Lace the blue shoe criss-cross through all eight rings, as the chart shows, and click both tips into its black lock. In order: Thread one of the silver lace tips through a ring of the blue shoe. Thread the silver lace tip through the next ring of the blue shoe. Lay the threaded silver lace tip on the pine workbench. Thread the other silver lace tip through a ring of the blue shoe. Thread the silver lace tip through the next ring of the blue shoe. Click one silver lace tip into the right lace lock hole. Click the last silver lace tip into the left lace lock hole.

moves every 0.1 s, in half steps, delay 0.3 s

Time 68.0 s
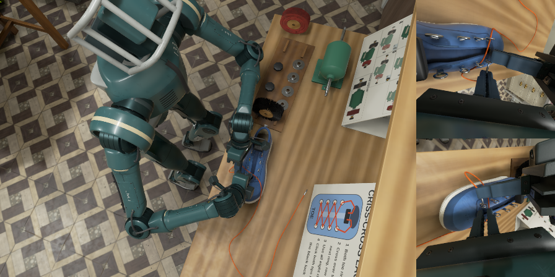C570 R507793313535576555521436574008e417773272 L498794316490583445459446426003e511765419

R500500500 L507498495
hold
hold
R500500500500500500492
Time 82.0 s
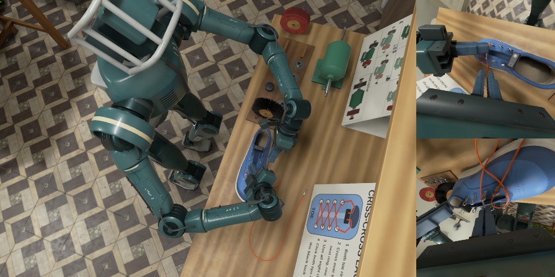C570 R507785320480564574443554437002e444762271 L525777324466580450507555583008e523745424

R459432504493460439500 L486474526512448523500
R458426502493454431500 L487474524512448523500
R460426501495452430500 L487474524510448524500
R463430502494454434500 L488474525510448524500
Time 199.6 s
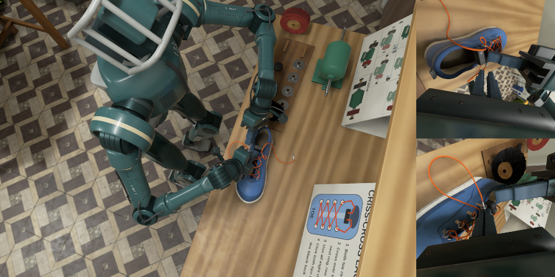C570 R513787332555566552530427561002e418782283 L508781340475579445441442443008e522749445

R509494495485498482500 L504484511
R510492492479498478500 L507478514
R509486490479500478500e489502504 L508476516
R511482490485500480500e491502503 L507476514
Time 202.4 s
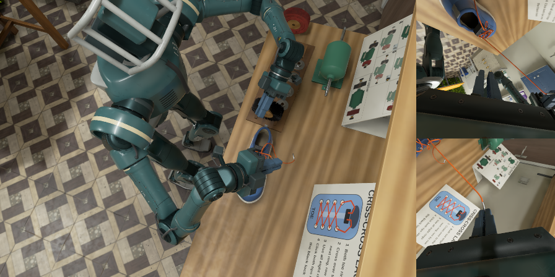C570 R524712303578552533522426564002e450749266 L516746352456556430538441429008e522740459

R444544511531512529500e455512482 L503480501502484523500
R427560517542516541500e436518476 L503484497502484523500
R417564518547516545500e421518474 L500488494503484522500
R415564519550516546500e418524482 L499492492503484522505
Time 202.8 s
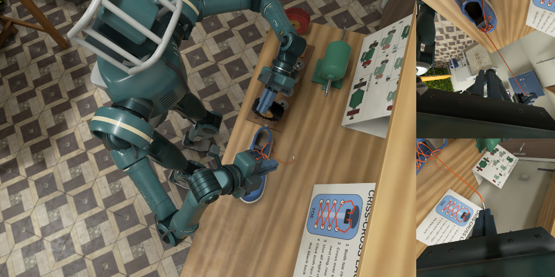C570 R518714303574557536536421551002e446749264 L517741353456550425556451434008e521740461

R418564520550516546500 L499494490503484522500
R421562521548514547500 L498498488503484522503
R434560523548514547500 L497500486503482522500
R457558528547516545500 L497502484503482522500
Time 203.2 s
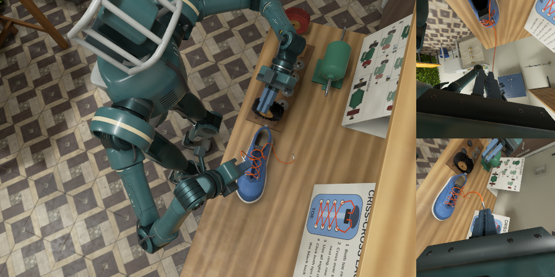C570 R500728307559563550566426515002e429755261 L517739351458545421571463441013e521740462

R490556533544516542500 L496504482502484523500
R521552537541514539500 L495506480502484523500
R551550542538512537500e526536531 L495506480503484522500
R566550545538514536500e540536537 L495506480503484520503
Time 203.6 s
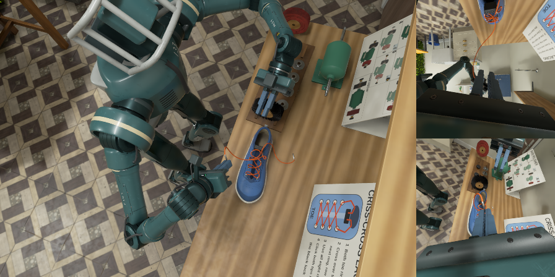C570 R490741313545560566587453484002e418764265 L516739348461540417584478450011e521741463

R570548543537514534500e541536539 L493508479502484518500
R565546541534514531500 L491512475501488516500
R542536530521508518500 L487522464501494510500
R520526514506504506500 L485532457
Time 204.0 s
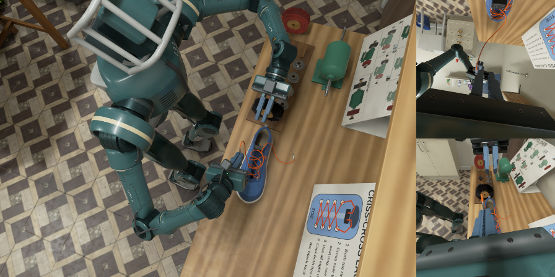C570 R503752322536551578593486466002e426772273 L515741343465536413592493460014e521742462

R506518506 L484530461
R503512503 L488522472
R501506504 L495512487
R501502502 L499504496
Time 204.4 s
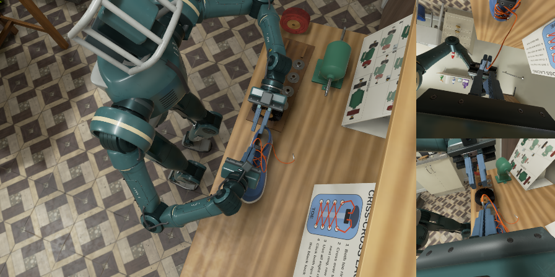C570 R509758327535546581592497462002e428775277 L512746335466535413593498463014e522744456

hold
hold
hold
hold
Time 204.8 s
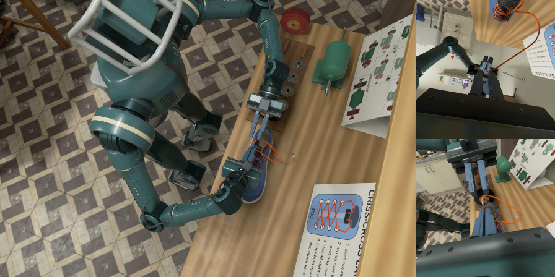C570 R509759327535546581592497461002e428776277 L511748333466534413593498463014e522745454

hold
hold
hold
hold
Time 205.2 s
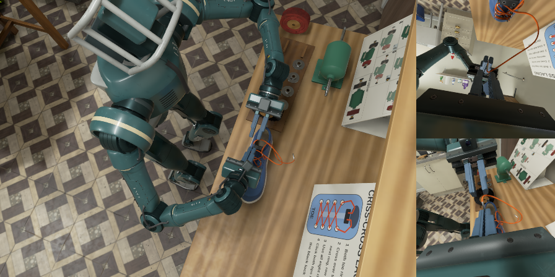C570 R509759327535546581592497462002e428776277 L511748333466535413593498463014e522745454

hold
hold
hold
hold
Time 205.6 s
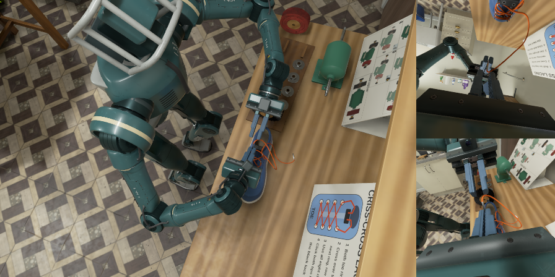C570 R509759327535546581592497462002e428776277 L511748333466535413593498463014e522745454

hold
hold
hold
hold
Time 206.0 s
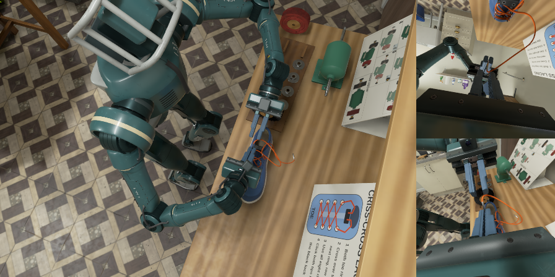C570 R509759327535546581592497462002e428776277 L511748333466535413593498463014e522745454

R483490489500502500500
R467476478499504503500 L499498503
R447464463495508504500 L497498503
R434454455493508505500 L497498503
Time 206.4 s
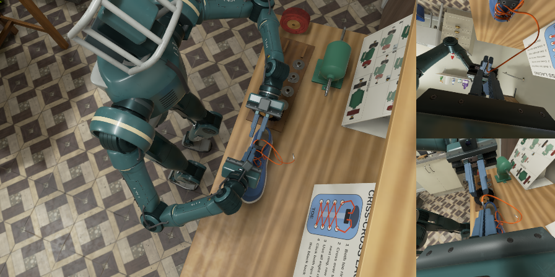C570 R508758327536546581592497461002e427775276 L511748333466534413593498463014e522745454

R429450453493508505500e449472469
R429448453496510506500e451472475 L497500503
R428448451496510506500e452472477 L497500503
R429454453494510506500 L497500503
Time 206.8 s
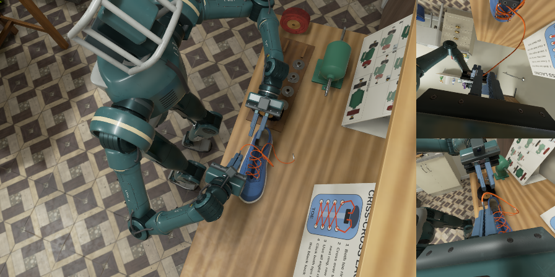C570 R494749317540551576589498455002e417770269 L511748334466535413593497463014e522744455

R432470458493508505500 L497498503
R439492464495506504500 L497498503
R445522470497500503500e454522525 L497498503
R452550479499494503500e437524532 L497500503500498500500
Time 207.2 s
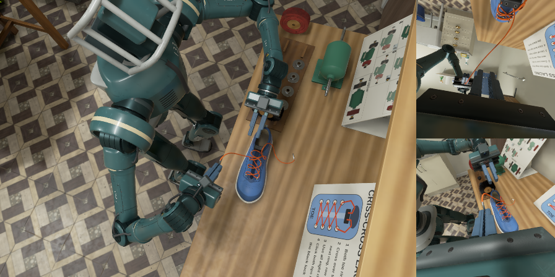C570 R479739307544556570585499448002e406765266 L510748335466535413593498463014e522744456

R457574487500492500500e414516538 L499500503
R463590490500492500500e408508545 L497498503
R466594493498492501500e424510550 L497498503
R471590495498492501500e434502542 L497500503
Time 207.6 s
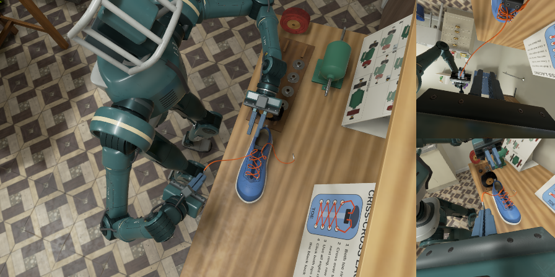C570 R468749302542557571586499450002e392769273 L509747335467534412593498464014e521744457

R485578505498492501500e455500528
R500562519498492501500 L499500503
R523538536500492500500 L498500505
R545518550500492500500 L498498505
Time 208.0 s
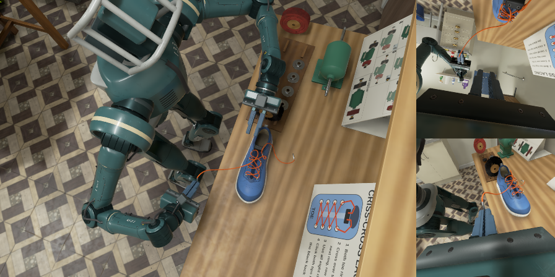C570 R462768302537557573589499455002e378770282 L509747336467535412593498463014e521744457

R562500557500492500500 L497498503
R571486558499494498500
R575474552503496497500e585508470 L497500503
R577462545507500495500e591514483
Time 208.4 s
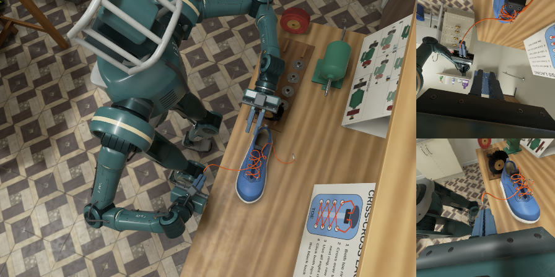C570 R471773312532557575592499462002e385771278 L508747337467535412593498464014e521743458

R579452538511502494500 L497500503
R579446532511502494500
R578444528513502494500 L499500503
R572450526511502494500 L499500503
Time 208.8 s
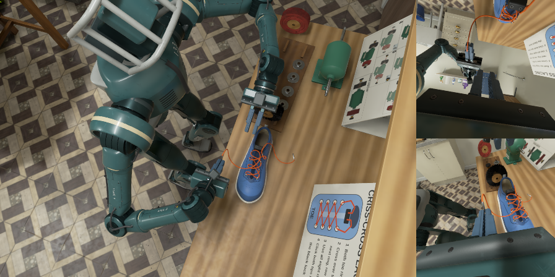C570 R487766322532553578593498463002e404773273 L508747337467535412593497463014e521743459

R547476520507502495500 L496500501
R521502512 L495500498
R506512506 L492502490
R503510503 L490506482
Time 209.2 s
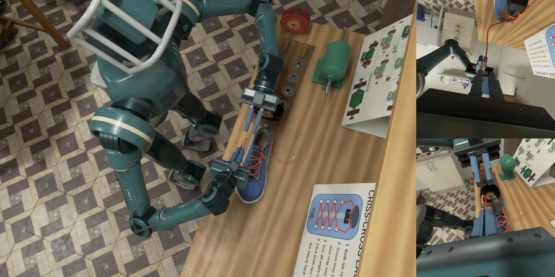C570 R502757328535547581593496462002e421773273 L507747338467535412593498463014e521743459

R503506501
hold
L500500500
hold
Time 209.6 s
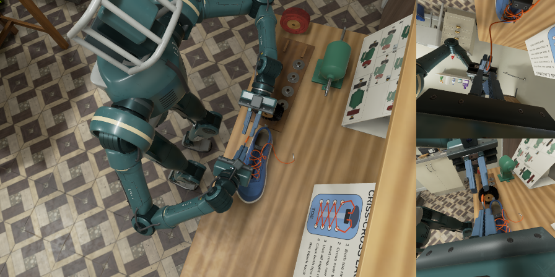C570 R503759329535546581592496462002e421775275 L505748335466535412593498463014e521744457

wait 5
L499502498
L494510483500502500500
L489518470
L489516470
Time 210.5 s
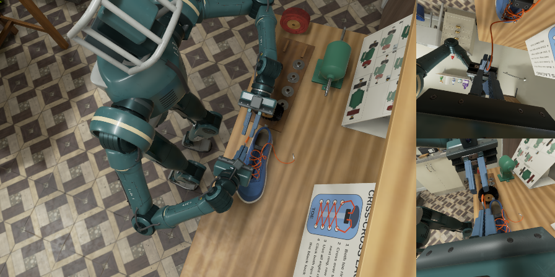C570 R503759329535546581592496462002e421775275 L505748335466535412593497463014e522744457

L493508479
L497504491
hold
hold
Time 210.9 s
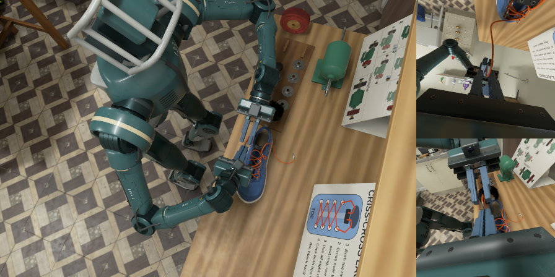C570 R503759329535546581592496462002e421775275 L503751329466535413593498463014e522745451

L500500500500500500486
hold
hold
hold
R498500501500500500510
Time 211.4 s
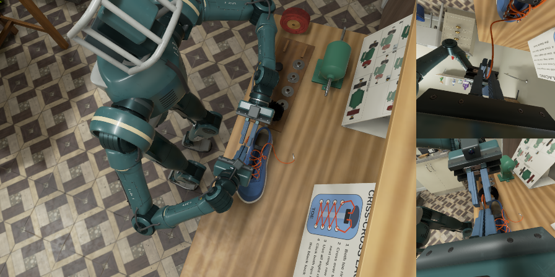C570 R503759329535546581592496462002e421775275 L503751329466535413593498463005e522745451

R498500501500500500507
R500500500
hold
R499500498
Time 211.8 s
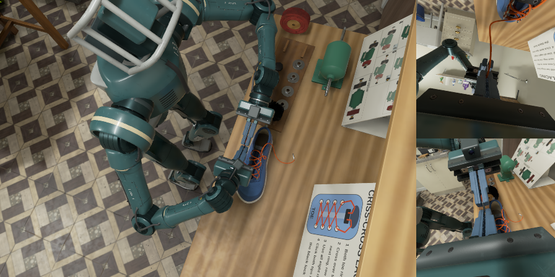C570 R503759329535546581592496462011e421775275 L503751329466535413593498463003e522745451

R497494491
R493490481501500502500
R493492475503502508500 L500502500502500499500
R497498473505504513500 L503506501506500498500
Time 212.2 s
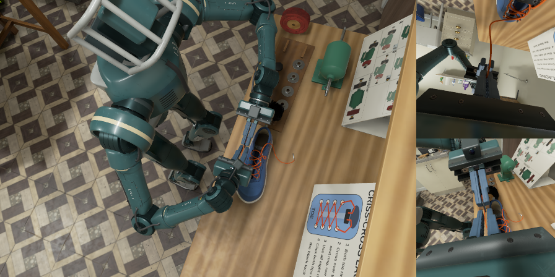C570 R502759328535546581592496462008e421774274 L503751329466535413593498463003e522745451

R505510479507508521500 L510516505513500495500
R512520485510510528500 L517528507521500493500
R513524489511510530500e511502502 L518534509526500489500
R513524489511510530500 L518534511526500489500
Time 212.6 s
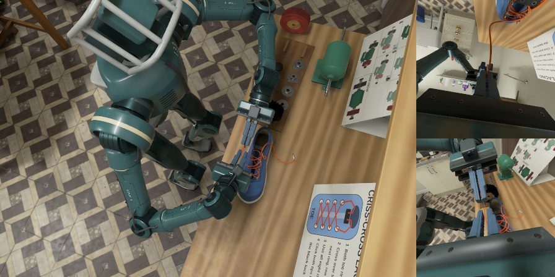C570 R502758323534547582591504460008e420772272 L504752329466538414593498463003e523743450

R516524490511510530500 L518532511526500491500
R516522490511510530500 L518532511526500491500
R513524489512510530500 L518534511526500491500
R513524489512510530500 L518532511525500491500
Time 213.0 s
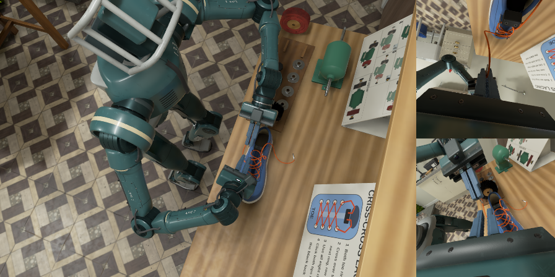C570 R504763321529548583584528454008e423772272 L508759331469555422593498462003e525738448

R514524491511510530500 L516532509525500491500
R514522491510510528500 L513532508521500493500
R512528492507508521500 L508532506511500496500
R509532495504504511500 L503532503
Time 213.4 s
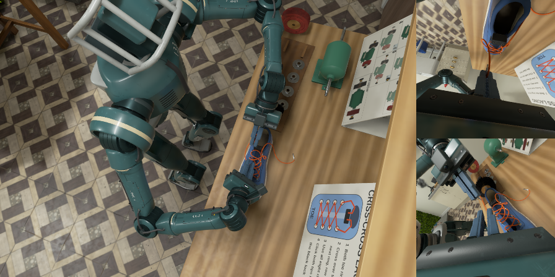C570 R508769318525546585572550452008e425772272 L512766333473571435592500462003e527733443

R504530499502502506500 L501526502
R500522500 L500518500
R499512498 L500510500
hold
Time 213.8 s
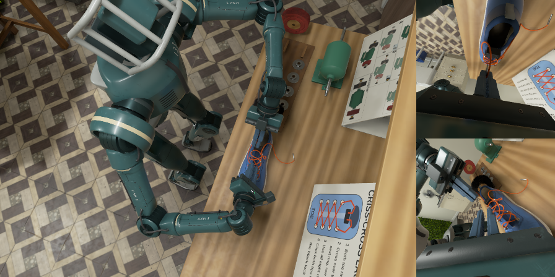C570 R510775317522545586562562452008e426773273 L513773334475576440592500462003e527734442

hold
hold
hold
L500504500505500496500
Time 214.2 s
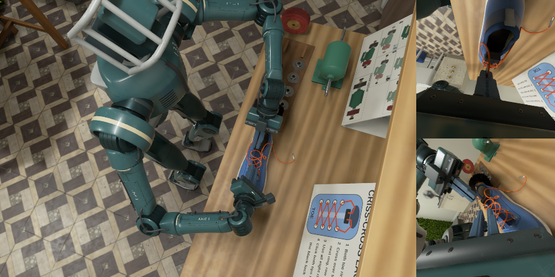C570 R510777317522545586561562452008e425773274 L513775334475576440592500462003e527735442

L502508499509500495500
L501508497509500497500
L502510499508500497500
L500510500
L498510501
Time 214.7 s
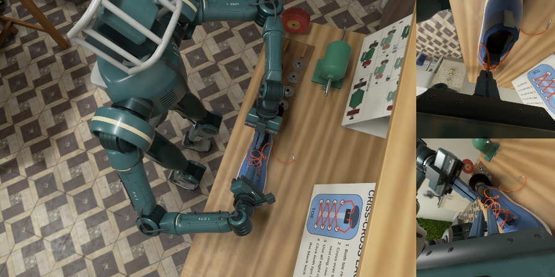C570 R510777317522545586561562451008e425773274 L513776334477580444592500462003e527734440

L500514500
L500518500
L500520500
L500524500
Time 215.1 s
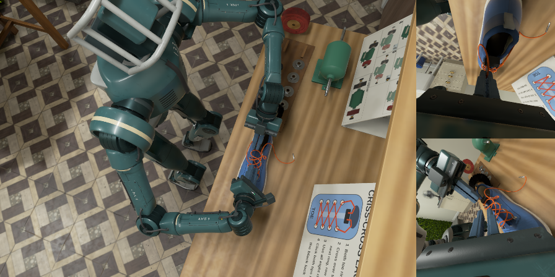C570 R510777317522545586561562451008e425773274 L513778334477580445592500461003e527734439

L501528502
L501528502
hold
hold
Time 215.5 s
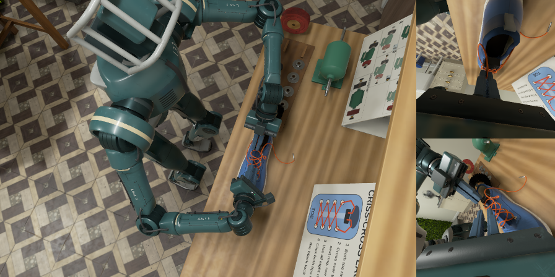C570 R509777317522545586562562451008e425773274 L513779334477580444592499461004e527735439

L503518501
L503514503
L503508503
L503504503
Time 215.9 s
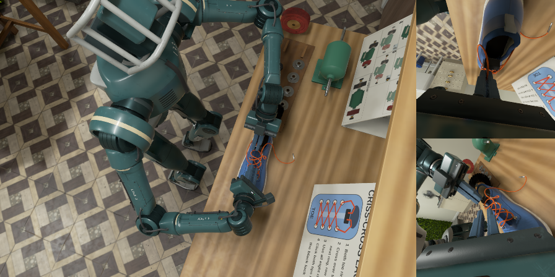C570 R509777317522545586562562451008e425773274 L513780334477580444592499461003e527735439

L503502501
hold
hold
L503496503
